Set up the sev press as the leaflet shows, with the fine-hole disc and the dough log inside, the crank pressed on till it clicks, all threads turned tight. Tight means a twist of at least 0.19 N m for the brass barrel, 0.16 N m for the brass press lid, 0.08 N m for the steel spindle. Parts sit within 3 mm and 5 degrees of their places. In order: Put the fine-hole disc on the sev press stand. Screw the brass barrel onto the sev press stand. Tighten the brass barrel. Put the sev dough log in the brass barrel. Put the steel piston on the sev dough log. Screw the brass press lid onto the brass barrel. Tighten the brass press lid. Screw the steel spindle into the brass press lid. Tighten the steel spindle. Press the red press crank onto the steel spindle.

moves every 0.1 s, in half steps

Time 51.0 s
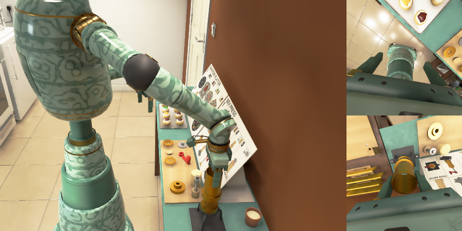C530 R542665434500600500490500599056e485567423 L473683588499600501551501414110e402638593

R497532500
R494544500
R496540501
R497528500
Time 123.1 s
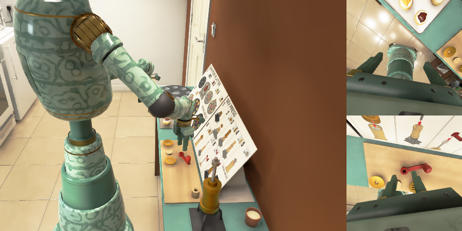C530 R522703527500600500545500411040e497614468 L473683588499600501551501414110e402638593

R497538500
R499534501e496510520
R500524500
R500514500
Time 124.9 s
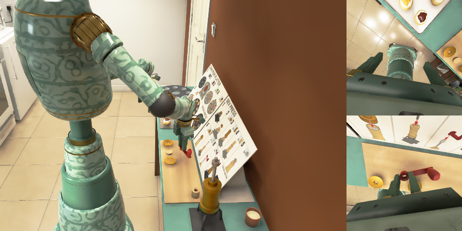C530 R522699526500600500544500410024e498611465 L473683588499600501551501414110e402638593

R509394457499508501500
R513396440500510503500
R515404430500512503500
R518410422499512501500
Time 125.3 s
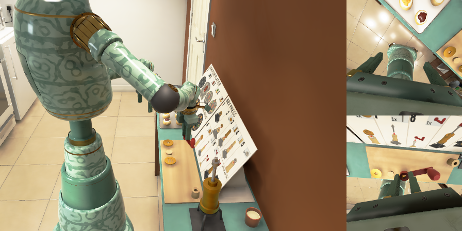C530 R525676514500600501537500407024e500597449 L473683588499600501551501414110e402638593

R518412416499512501500
R520416412499512501500
R520424409499512501500
R521428405499512501500
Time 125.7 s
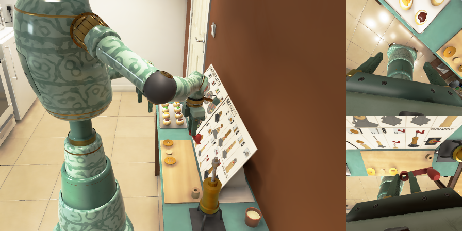C530 R529658495500600500528500404024e495581434 L473683588499600501551501414110e402638593

R522430402500512500500
R522432399500512500500
R523436398500512500500
R525442396499512501500
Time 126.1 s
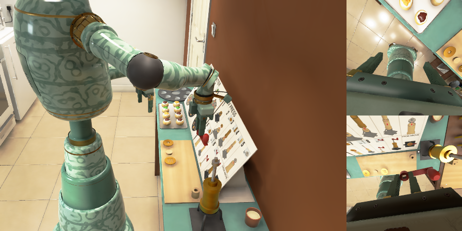C530 R534644473501600500520500402024e486565423 L473683588499600501551501414110e402638593

R525444394499512501500
R523448392500510500500
R523454392500510500500e465470483
R522466399500508500500
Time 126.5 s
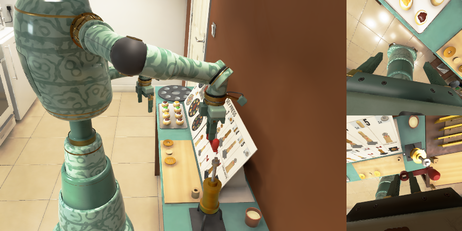C530 R539632449500600501511501401024e477555419 L473683588499600501551501414110e402638593

R520480409497506500500
R514498436497506500500
R506510465
R502510487
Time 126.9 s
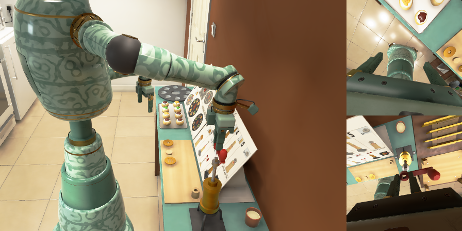C530 R542631434500600500508500400024e475554418 L473683588499600501551501414110e402638593

hold
hold
hold
hold
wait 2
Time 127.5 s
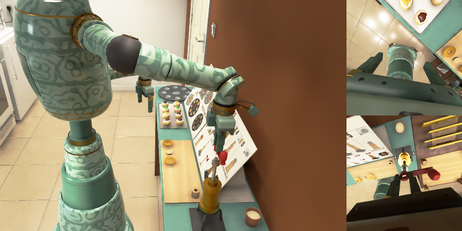C530 R542632434500600500508500400024e476554418 L473683588499600501551501414110e402638593

R499508499
R499518499
R499528499
R499536499
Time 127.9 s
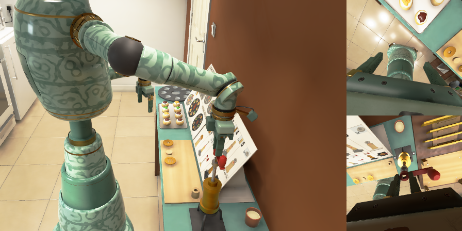C530 R542637434500600500508500400024e476555418 L473683588499600501551501414110e402638593

R499532499
R500524500
R499516501
R497514500
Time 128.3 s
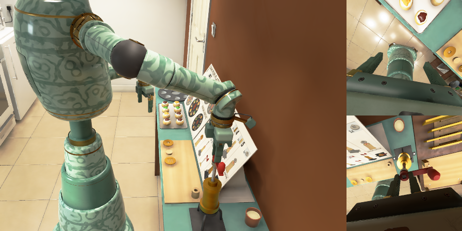C530 R542642434500600500508500400024e478557419 L473683588499600501551501414110e402638593

hold
R500502500
hold
hold
R500498500500502500500
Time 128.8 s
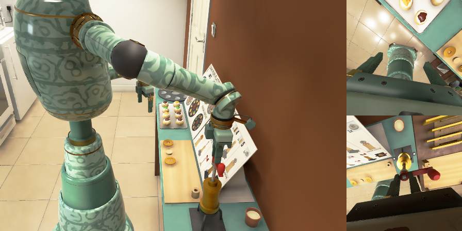C530 R542643433500600500507500400024e478557419 L473683588499600501551501414110e402638593

hold
R500502500
R497508500
R497514500
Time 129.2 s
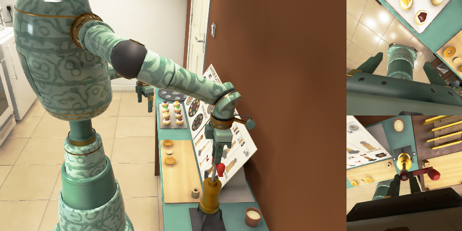C530 R542643433500600500507500400024e478557419 L473683588499600501551501414110e402638593

R499518499
R499520499
R500522500
R499524501
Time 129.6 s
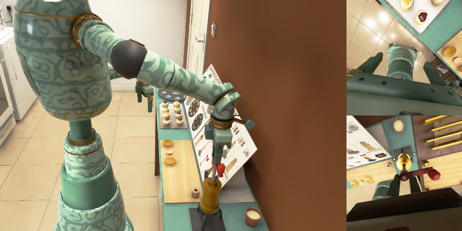C530 R542643434501600500507500400024e479557419 L473683588499600500551501414110e402638593

hold
R499524499
hold
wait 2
R501506499
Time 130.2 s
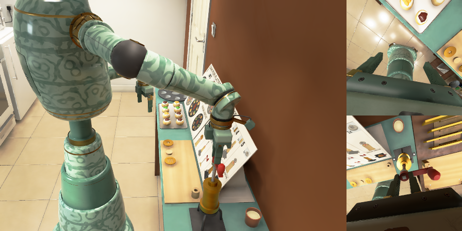C530 R542643434501600499507499400024e479557419 L473683588499600500551501414110e402638593

R500510500
R499504501
R497500500
R499498499
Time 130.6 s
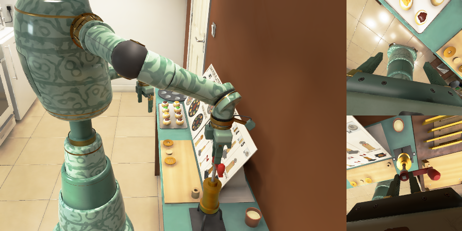C530 R542643433500600500507500400024e478557419 L473683588499600501551501414110e402638593

hold
hold
hold
hold
R500496500
hold
hold
R499494501
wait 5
R499496499
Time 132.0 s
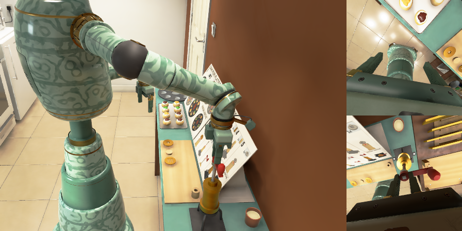C530 R542643433500600500507500400024e478557419 L473683588499600501551501414110e402638593

R499498499500500500512
hold
hold
R499500501
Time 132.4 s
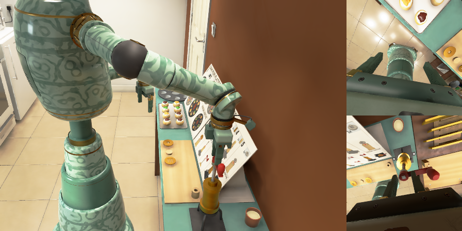C530 R542643433500600500507500400036e478557419 L473683588499600501551501414110e402638593

R499498501
R499488501
R499476501
R500460500
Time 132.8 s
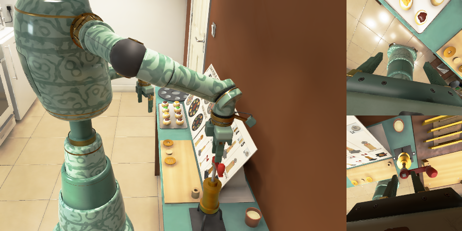C530 R542640433500600500507500400036e478556419 L473683588499600501551501414110e402638593

R497448500500500500534
R490454504
R478466509
R454478518
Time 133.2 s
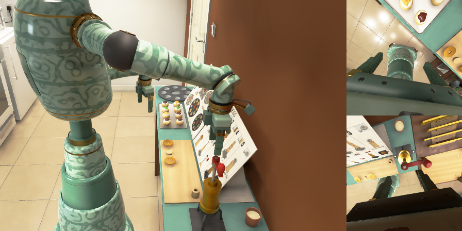C530 R539630435500600500507500400070e474551417 L473683588499600501551501414110e402638593

R429484526
R411488533
R402492535e440456490
R406498534
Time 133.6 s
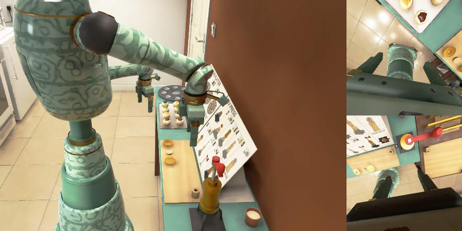C530 R519628442501600499507499400070e462541415 L473683588499600501551501414110e402638593

R422502530
R445506520
R468508513
R484506506
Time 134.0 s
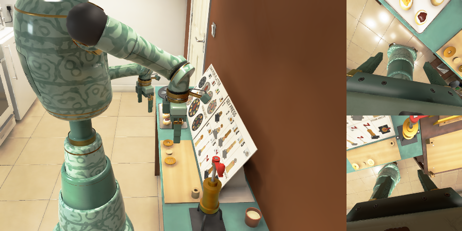C530 R509629446500600500507500400070e456536415 L473683588499600501551501414110e402638593

hold
hold
hold
hold
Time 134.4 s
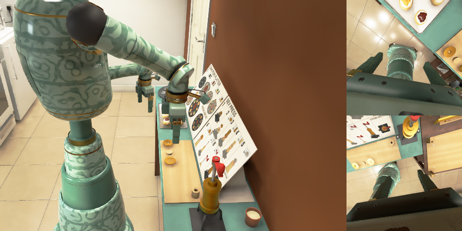C530 R509630446500600500507500400070e456536415 L473683588499600501551501414110e402638593

hold
R500500500
hold
hold
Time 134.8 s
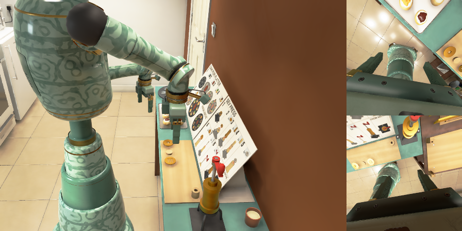C530 R509630446500600500507500400070e456536415 L473683588499600501551501414110e402638593

done
